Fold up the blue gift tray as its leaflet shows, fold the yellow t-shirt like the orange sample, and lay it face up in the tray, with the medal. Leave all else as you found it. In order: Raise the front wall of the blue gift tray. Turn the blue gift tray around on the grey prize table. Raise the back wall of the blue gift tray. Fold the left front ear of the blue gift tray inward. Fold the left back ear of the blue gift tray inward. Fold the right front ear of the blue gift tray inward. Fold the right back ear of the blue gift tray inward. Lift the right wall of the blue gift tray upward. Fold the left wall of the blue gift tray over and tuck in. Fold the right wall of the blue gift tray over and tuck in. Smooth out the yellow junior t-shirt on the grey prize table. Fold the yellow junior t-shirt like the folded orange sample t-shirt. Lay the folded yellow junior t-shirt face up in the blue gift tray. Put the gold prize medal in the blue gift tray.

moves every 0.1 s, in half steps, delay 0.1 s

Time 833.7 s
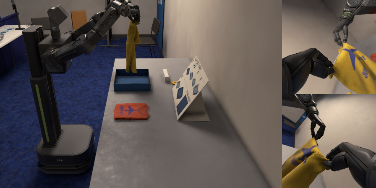C528 R489580665530587539552450569000t515535604i518549607m504546606r489538602l477540591e415602605 L489580699532587462445550567000t513468604i519457606m502459606r489462602l477460592e413597765

B502489500
B503482500
B504476500
B505471501
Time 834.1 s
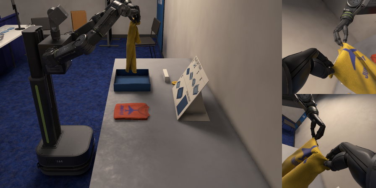C528 R490580660530587539552450570000t515535604i518549607m504546606r489538602l477540591e416602598 L490580694532587462445550567000t513468604i519457606m502459606r489462602l477460592e414597758

B506465501
B507460501
B507455500
B508451500
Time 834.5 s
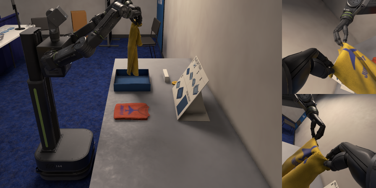C528 R493580647530587539552450570000t515535604i518549607m504546606r489538602l477540591e419602587 L492580681532587462445550567000t513468604i519457606m502459606r489462602l477460592e416597747

B509446501
B510442501
B510439501
B511436501
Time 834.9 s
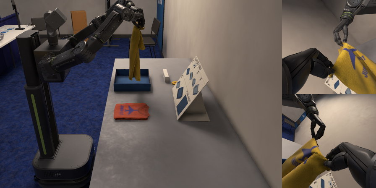C528 R497580624530587539552450570000t515535604i518549607m504546606r489538602l477540591e423602564 L496580659532587462445550567000t513468604i519457606m502459606r489462602l477460592e420597724

B512433501
B512431501
B512429501
B512428501
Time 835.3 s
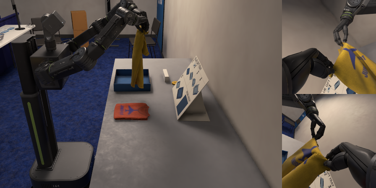C528 R503580593530587540552450570000t515535604i518549607m504546606r489538602l477540591e430602529 L502580627532587462444550567000t513468604i519457606m502459606r489462602l477460592e426597689

B512427501
B512427501
B512427501
B512428501
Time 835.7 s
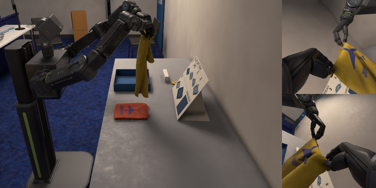C528 R508580566530587540551450570000t515535604i518549607m504546606r489538602l477540591e435602505 L507580600532587462444550567000t513468604i519457606m502459606r489462602l477460592e430597665

B512429501
B512431501
B511434501
B510436501
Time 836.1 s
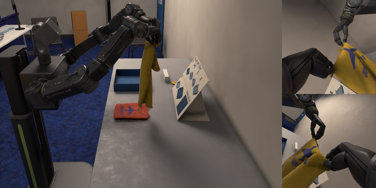C528 R515580532530587540551450570000t515535604i518549607m504546606r489538602l477540591e442602468 L514580566532587462444549566000t513468604i519457606m502459606r489462602l477460592e437597628

B510439501
B510443501
B509447500
B508451500
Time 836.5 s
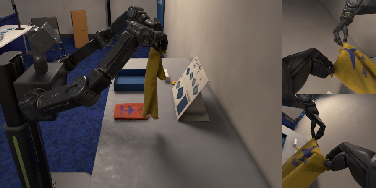C528 R519580509530587540551450570000t515535604i518549607m504546606r489538602l477540591e446602449 L518580544532587463444549566000t513468604i519457606m502459606r489462602l477460592e441597609

B508456501
B507461501
B505466501
B504472500
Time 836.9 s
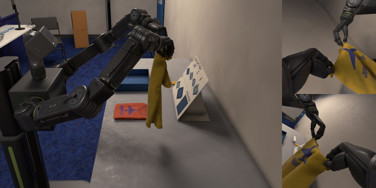C528 R523580490530587540551450570000t515535604i518549607m504546606r489538602l477540591e450602430 L522580525532587463444549566000t513468604i519457606m502459606r489462602l477460592e445597590

B504477500
B503483500
B502489501
B501495500
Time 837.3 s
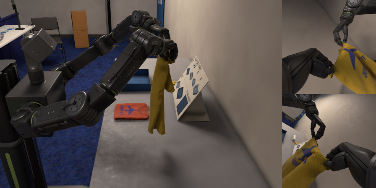C528 R525580480530587540551450570000t515535604i518549607m504546606r489538602l477540591e452602420 L524580515532587463444549566000t513468604i519457606m502459606r489462602l477460592e446597580

hold
hold
hold
hold
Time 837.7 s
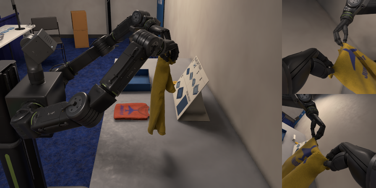C528 R525580480530587540551450570000t515535604i518549607m504546606r489538602l477540591e452602419 L524580514532587462444550566000t513468604i519457606m502459606r489462602l477460592e447597579

hold
hold
hold
hold
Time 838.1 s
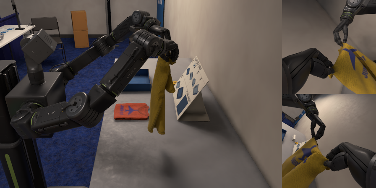C528 R525580479530587540551450570000t515535604i518549607m504546606r489538602l477540591e452602419 L524580514532587462444549566000t513468604i519457606m502459606r489462602l477460592e447597579

hold
hold
hold
hold
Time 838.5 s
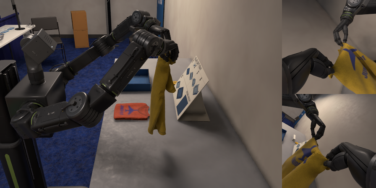C528 R525580480530587540551450570000t515535604i518549607m504546606r489538602l477540591e452602419 L524580514532587462444550566000t513468604i519457606m502459606r489462602l477460592e447597579

hold
hold
hold
hold
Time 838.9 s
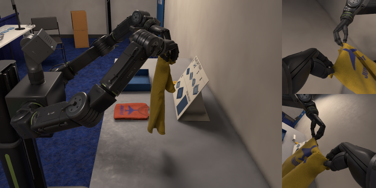C528 R525580480530587540551450570000t515535604i518549607m504546606r489538602l477540591e452602419 L524580514532587462444550566000t513468604i519457606m502459606r489462602l477460592e447597579

hold
hold
hold
hold
hold
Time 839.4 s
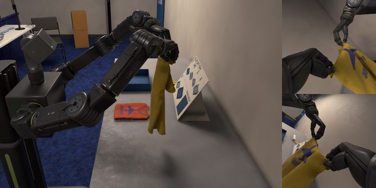C528 R525580480530587540551450570000t515535604i518549607m504546606r489538602l477540591e452602419 L524580514532587462444550566000t513468604i519457606m502459606r489462602l477460592e447597579

hold
hold
hold
R480504499 L480504499
R462508499499500502500 L461508496502500501500
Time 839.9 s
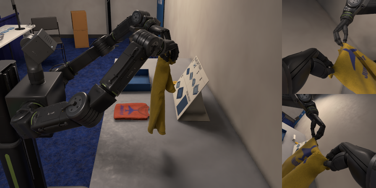C528 R525580480530587540551450570000t515535604i518549607m504546606r489538602l477540591e452602419 L524580514532587462444550566000t513468604i519457606m502459606r489462602l477460592e447597579

R447512498497502503500 L447512498503500503500
R443512497 L443512497
R444514495496500502500 L444512498503500503500
R446514496496500502500 L447512498503500503500
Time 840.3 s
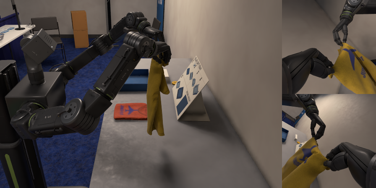C528 R516582479529588538552452570000t515535604i518549607m504546606r489538602l477540591e449605410 L515583513532588464443548567000t513468604i519457606m502459606r489462602l477460592e443598587

R446514496497500503500 L447514498503500503500
R446512496497500503500 L446514496502500504500e480496527
R446512496497500503500 L446512496502500504500
R446512496496500505500e477502471 L446512496503500503500
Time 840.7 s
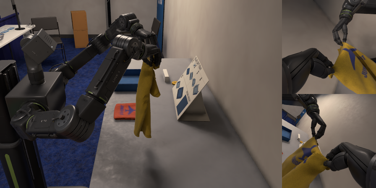C528 R507585478528589537553454571000t515535604i518549607m504546606r489538602l477540591e446607404 L506585513530589465442546567000t513468604i519457606m502459606r489462602l477460592e439597592

R446512496 L446512496505500504500
R446512496496502505500 L446514496
R446512496 L446512496
R444512498 L446512496503502503500
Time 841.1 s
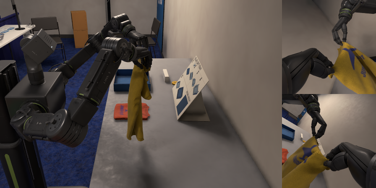C528 R498588477527590535555456571000t515535604i518549607m504546606r489538602l477540591e442607399 L497588512529590467441544568000t513468604i519457606m502459606r489462602l477460592e436597596

R444514498497500503500 L446512496
R446514496 L446512496505500504500
R446514496496500505500 L446512496e479492516
R446512496 L446512496502500504500
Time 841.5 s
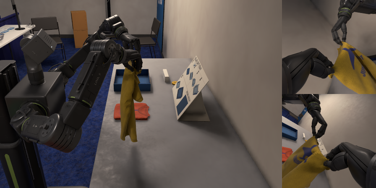C528 R490590477526590534555457571000t515535604i518549607m504546606r489538602l477540591e439608396 L489590511528591469440542568000t513468604i519457606m502459606r489462602l477460592e434597599

R446512496495502503500 L446514496502500504500
R446512496 L446512496503500503500
R446512496 L447514498503500503500
R446512496497500503500e476498482 L446512496503500503500
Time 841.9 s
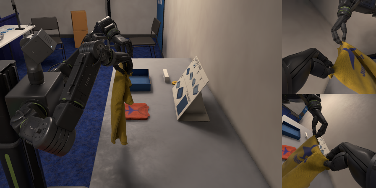C528 R479593476525592531557460572000t515535604i518549607m504546606r489538602l477540591e434609391 L479593510527592470439540569000t513468604i519457606m502459606r489462602l477460592e429596602

R446512496496500505500 L446512496503500503500
R450512498 L449512496505500504500
R464508499 L464508499
R482504500499500502500 L482504500
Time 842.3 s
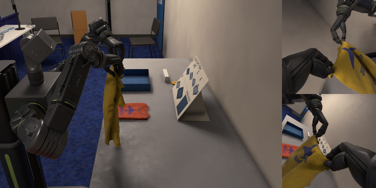C528 R471595475524592530558462572000t515535604i518549607m504546606r489538602l477540591e431609388 L470595510525593472439538569000t513468604i519457606m502459606r489462602l477460592e427595604

hold
hold
hold
L497498500
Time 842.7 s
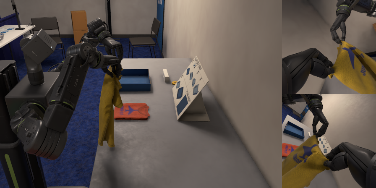C528 R471595476524593529558462572000t515535604i518549607m504546606r489538602l477540591e430609388 L470595510525593472439537569000t513468604i519457606m502459606r489462602l477460592e426595604

hold
hold
Ri497474487
hold
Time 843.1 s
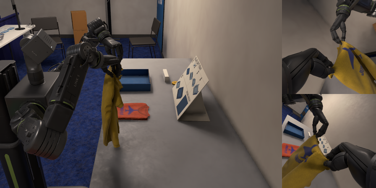C528 R471595476524593529558462572000t515535604i518549607m504546606r489538602l477540591e430609388 L470595510525593472439537570000t513468604i519457606m502459606r489462602l477460592e427595604

hold
hold
R490512500499500502500 L490512500
R483524499497500503500 L483526499502502501500
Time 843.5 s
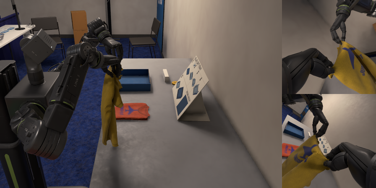C528 R471595476524593529558462572000t515535604i519549607m504546606r489538602l477540591e430609388 L470595510525593472439537570000t513468604i519457606m502459606r489462602l477460592e427595604

R476534498496500505500 L477536499503502503500e491504511
R477536499 L477536499
R487536500496502502500 L487534500503500503500
R503534500 L503534500502498504500
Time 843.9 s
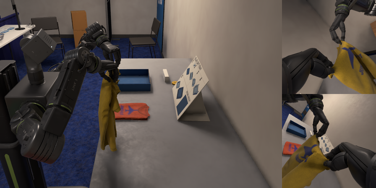C528 R467602475522594527559465573000t515535604i519549607m504546606r489538602l477540591e429611386 L466602509524593473439536570000t513468604i519457606m502459606r489462602l477460592e425596606

R517532501499504502500 L518532500500496503500
R527530502499504502500 L526532500500494500500
R530530501500506500500 L530530501500494500500
R528530500500506500500 L530530501500494500500
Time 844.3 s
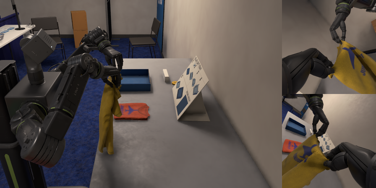C528 R471607475522594526561466572000t515535604i519549607m504546606r489538602l477540591e429613386 L470607509523594474436535569000t513468604i519457606m502459606r489462602l477460592e426598606

R528530500500506500500 L528530500
R528530500 L528530500500496500500
R530530501500504500500 L530530501501494498500
R530530501500504500500 L530530501
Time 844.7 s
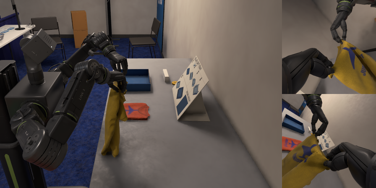C528 R476612475522594526563466570000t515535604i519549607m504546606r489538602l477540591e430615386 L475612509523594475435534567000t513468604i519457606m502459606r489462602l477460592e429600606

R528530500498506499500 L530530501500494500500
R528530500498506499500 L528530500
R528530500500506500500 L528530500500496500500
R530530501e504508501 L528530500500496500500e511508496
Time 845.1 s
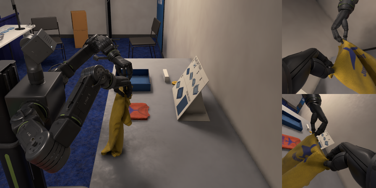C528 R482618475523594524565466568000t515535604i519549607m504546606r489538602l477540591e432617386 L481618510524594476432534565000t513468604i519457606m502459606r489462602l477460592e431602605

R530530501500504500500 L530530501501494498500e509506495
R530530501500504500500 L530530501e511506493
R528530500498506499500 L530532501500494500500
R528530500 L530530501
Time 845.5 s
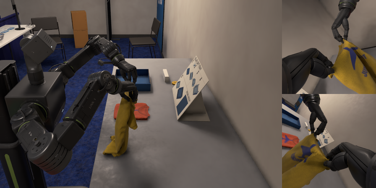C528 R487623476523594524567466566000t515535604i519549607m504546606r489538602l477540591e433619386 L487623510525594477431534564000t513468604i519457606m502459606r489462602l477460592e433603604

R528530500501506498500 L530530501498494499500
R530530501501506498500 L528530500
R530530501 L528530500501496498500
R528530500500504500500 L528530500500496500500
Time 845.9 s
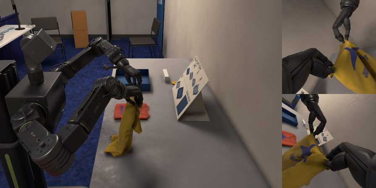C528 R494630476525594524569466564000t515535604i519549607m504546606r489538602l477540591e435622387 L493630510526594477429534561000t512468604i519457606m502459606r489462602l477460592e436606603

R528530500500506500500 L530530501500494500500
R528530500 L530530501
R530530501498506499500 L527530502500494500500
R530530501 L530530501
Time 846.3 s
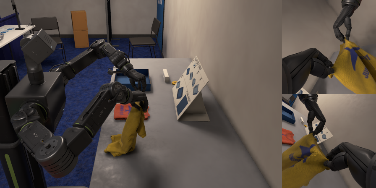C528 R499634476525594523570466562000t515535604i519549607m504546606r489538602l477540591e436623388 L498634510526594478427534560000t512468604i519457606m502459606r489462602l477460592e438608602

R530530501500506500500 L530530501500494500500
R528530500 L528532500
R528530500500506500500 L528530500500494497500
R528530500 L528530500
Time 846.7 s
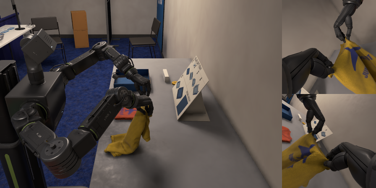C528 R505641476526594522573466560000t515535604i519549607m504546606r489538602l477540591e439626390 L504641510527594479425534557000t512468604i519457606m502459606r489462602l477460592e441612600

R530530501498506499500 L530530501501494498500e515512489
R528528500 L527530502e513508487
R520520501 L518520500500496500500
L509508502
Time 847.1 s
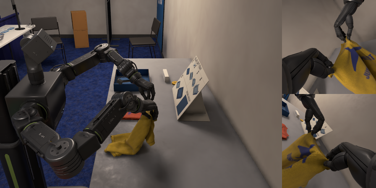C528 R510645476526594521574466558000t514535604i519549607m504546606r489538602l477540591e441628391 L509645510527594480424534556000t512468604i519457606m502459606r489462602l477460592e443613599

hold
hold
L497498500
hold
hold
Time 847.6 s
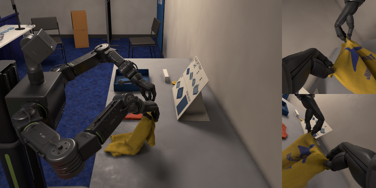C528 R511646476527594521574466558000t514535604i519549607m504546606r489538602l477540591e441628392 L510646510528594480424534555000t512468604i519457606m502459606r489462602l477460592e443613598

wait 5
R507510501500502500500 L508510499500498500500
R518520500500504500500 L518520500
R527528502500506500500 L527530499500496500500
R530530501e512510510 L531530500
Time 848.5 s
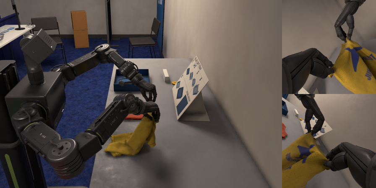C528 R512648476527594520574466558000t514535604i519549607m504546606r489538602l477540591e442629392 L511648510528594480423534554000t512468604i519457606m502459606r489462602l477460592e444614597

R530530501500504500500e514506514 L530530501498496499500
R528532500500504500500 L529530503498496499500
R528530500501504498500 L527532502500494500500
R528530500501504498500 L528530500
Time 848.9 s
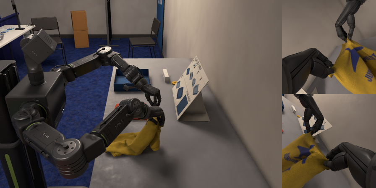C528 R518653476527594520576467556000t514535604i519549607m504546606r489538602l477540591e444630394 L517653510528594480422534552000t512468604i519457606m502459606r489462602l477460592e447618595

R528530500500504500500 L528530500501496498500
R528530500500506500500 L528530500501496498500e517512480
R530530501 L528532500500496500500
R529532503500504500500 L530530501498494499500
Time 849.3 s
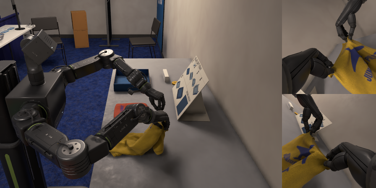C528 R524659476528594519578466553000t514535604i519549607m504546606r489538602l477540591e447633397 L523660510529594482421534550000t512468604i519457606m502459606r489462602l477460592e450621592

R527532502498504499500 L528532500
R528530500498504499500 L528530500500496497500
R528530500501504498500 L528530500500496500500
R528530500501504498500 L528530500500496500500
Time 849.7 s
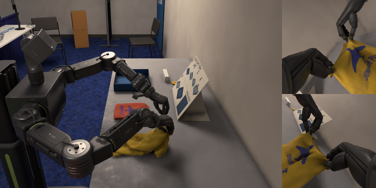C528 R528665476528594519579467552000t514535604i519549607m504546606r489538602l477540591e448635399 L528665510529594482420534548000t512468604i519457606m502459606r489462602l477460592e451624590

R528532500500506500500 L527530502500496500500
R530530501 L529532503501496498500
R530530501498506499500 L530530501501494498500
R529530503 L530532501
